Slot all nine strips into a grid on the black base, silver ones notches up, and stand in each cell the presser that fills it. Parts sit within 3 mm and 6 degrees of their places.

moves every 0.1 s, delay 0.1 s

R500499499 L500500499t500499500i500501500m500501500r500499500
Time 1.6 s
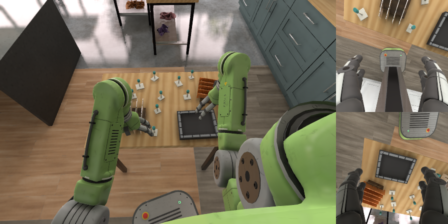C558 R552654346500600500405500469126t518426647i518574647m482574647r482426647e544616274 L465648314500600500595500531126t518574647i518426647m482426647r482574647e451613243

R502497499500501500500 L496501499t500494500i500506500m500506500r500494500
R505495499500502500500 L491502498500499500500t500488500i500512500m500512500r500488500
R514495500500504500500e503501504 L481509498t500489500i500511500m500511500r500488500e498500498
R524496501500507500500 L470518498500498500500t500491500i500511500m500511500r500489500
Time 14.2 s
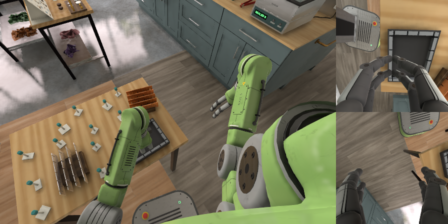C558 R569657347500600500401500487126t518426647i518574647m482574647r482426647e548618277 L472684316500600500446500584000t518506646i518495646m482494646r482505646e452639243

Lt500488493i500520489m500519490r500480489
Lt500496497i500510495m500509496r500490495
L499499499500499500500t500500499i500504498m500503498r500496498
L496497498500498500500t500502500i500500499m500500499r500500499
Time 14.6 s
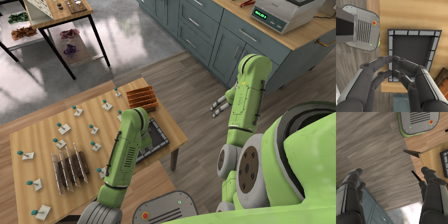C558 R569657347500600500401500487126t518426647i518574647m482574647r482426647e548618277 L472684316500600500445500584000t518508645i518495646m482493645r482506646e452639243

L491495497500495500500t500506500i500493500m500494500r500506500
L481493494500489500500t500508500i500489501m500491501r500510500
L470494492500483500500t500506501r500509501
L458496488500476500500i500495501r500505501
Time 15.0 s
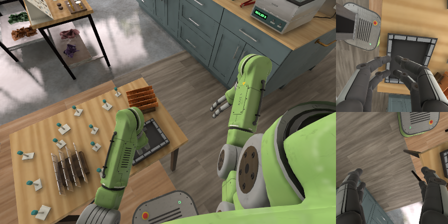C558 R569657347500600500401500487126t518426647i518574647m482574647r482426647e548618277 L465682314500600500434500575013t518515646i518486646m482486646r482514646e451639241

L448497486500471500500t500500501m500499501
L441498484500467500500
L438500483500465500500t500499500i500501500m500501500r500499500
L437502483499463501500
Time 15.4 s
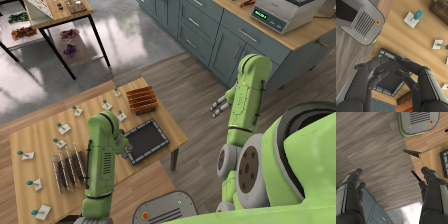C558 R570657348500600500401500487126t518426647i518574647m482574647r482426647e548618278 L443681309501600501408501540014t518515647i518485647m482485647r482515647e448640235

L438504483499463501500t500499500m500501500
L440505484499465501500m500501500
L443506484500468501500t500499500i500501500m500501500r500499500
L449507486500471501500m500501500
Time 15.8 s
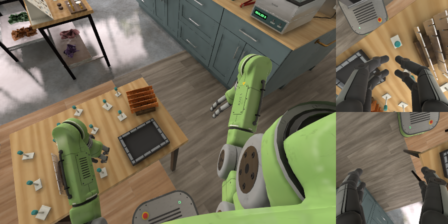C558 R570657348500600500401500487126t518426647i518574647m482574647r482426647e548618277 L416684302501600501401501486012t518514647i518486647m482486647r482514647e446641234

L455508487500474501500
L461508490499477501500
L468509491499481501500
L475510493500486501500
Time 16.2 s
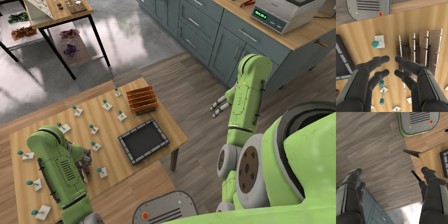C558 R570657348500600500401500487126t518426647i518574647m482574647r482426647e548618277 L402687299501600500409501460011t518513647i518487647m482486647r482514647e442642236

L482510494500489501500
L489509496500493501500
L495507498
L499503499
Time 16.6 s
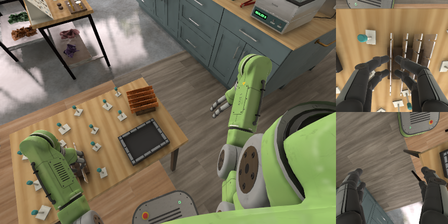C558 R570657347500600500401500487126t518426647i518574647m482574647r482426647e548618277 L397691297500600500413501450011t518513647i518487647m482486647r482514647e441644237

L500501499
hold
hold
L502503501
L504507502
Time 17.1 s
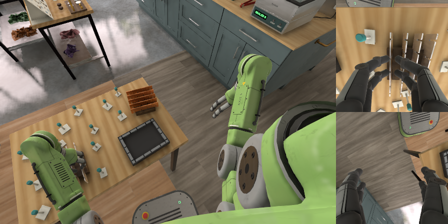C558 R570657347500600500401500487126t518426647i518574647m482574647r482426647e548618277 L397691297500600500413500450011t518513647i518487647m482486647r482514647e441644237

L504510501
L502512500
L500511499
L500508499t500497500i500503500m500503500r500497500
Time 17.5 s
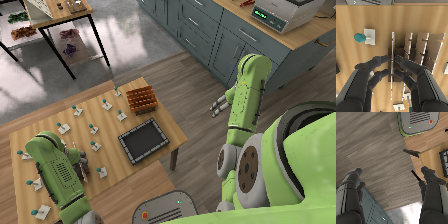C558 R570657347500600500401500487126t518426647i518574647m482574647r482426647e548618277 L398696298500600500413500450011t518513647i518487647m482486647r482514647e442645236

L498504498t500495500i500505500m500505500r500495500
L496502497t500495500i500505500m500505500r500495500
L497501497t500495500i500505500m500505500r500495500
Lt500495500i500505500m500505500r500495500
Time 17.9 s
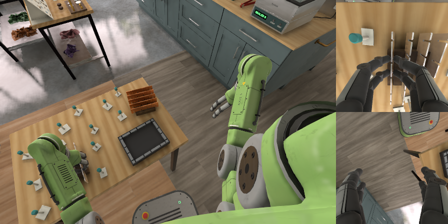C558 R570657347500600500401500487126t518426647i518574647m482574647r482426647e548618277 L397698298500600500413500450001t518508647i518491647m482491647r482509647e442645236

Lt500496498i500507497m500507497r500493497
Lt500486492i500521488m500521488r500480488
L500499499t500478486i500533478m500533478r500468479
L500493499t500475485i500535476m500535476r500466476
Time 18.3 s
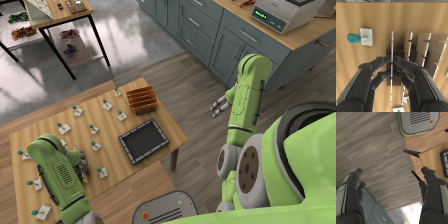C558 R570657347500600500401500487126t518426647i518574647m482574647r482426647e548618277 L397698297500600500413500450000t518507646i518493646m482493646r482507646e442645236

L500485499t500476485
L500474499
L501467500r500467477
L509469502500505500500
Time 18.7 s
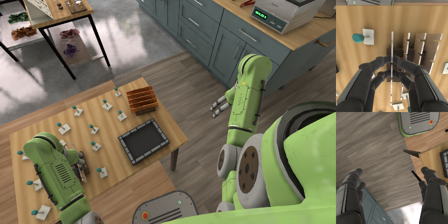C558 R570657347500600500401500487126t518426647i518574647m482574647r482426647e548618277 L397689297500600500413500450000t518506646i518493646m482494646r482506646e442643237

L520476505500512500500
L534484508499520500500
L547489512500528500500
L557494514500534499500
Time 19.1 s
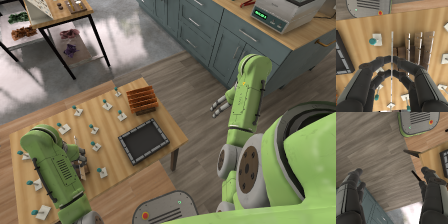C558 R570657347500600500401500487126t518426647i518574647m482574647r482426647e548618277 L407682300499600500405499469000t518506646i518493646m482494646r482506646e444641235

L562496516500537499500
L565497517500539499500
L565498517500539499500
L563500516500537499500
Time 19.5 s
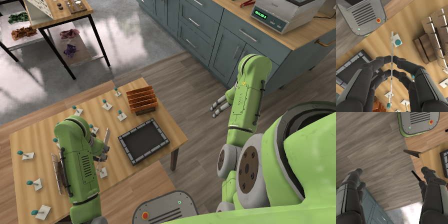C558 R569657348500600500401500487126t518426647i518574647m482574647r482426647e548618278 L432680307499600500402499521000t518506646i518493646m482494646r482506646e447640235

L559501515500535499500
L554502513501533499500
L549502512501529499500
L541503510501524499500
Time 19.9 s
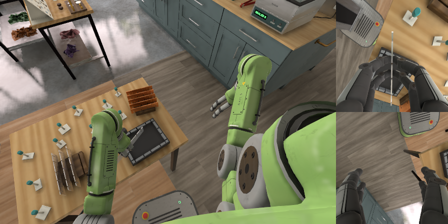C558 R569657347500600500401500487126t518426647i518574647m482574647r482426647e548618277 L455681312499600500423499564000t518506646i518493646m482494646r482506645e450639239

L535505509500521499500
L525507506500516499500
L518509504501511498500
L509510502501506499500
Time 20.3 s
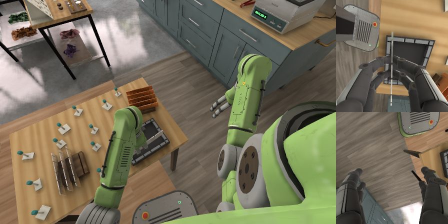C558 R569657347500600500401500487126t518426647i518574647m482574647r482426647e548618277 L469684316499600500444500583000t518506646i518493646m482494646r482506645e452639243

L503508501
hold
L499501499
hold
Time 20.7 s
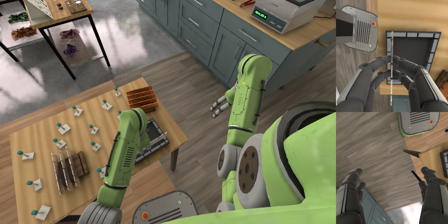C558 R569657347500600500401500487126t518426647i518574647m482574647r482426647e548618277 L470686316500600500446500584000t518506646i518493646m482494646r482506645e452640243

hold
L499503498500500498500
L499508498
L499512498501500497500
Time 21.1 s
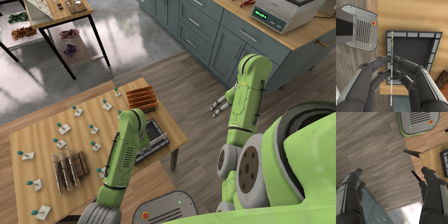C558 R569657347500600500401500487126t518426647i518574647m482574647r482426647e548618277 L470688316501600500446501584000t518506646i518493646m482494646r482506645e452641243

L499515498
L499515498501500498500
L499514499
L499510499
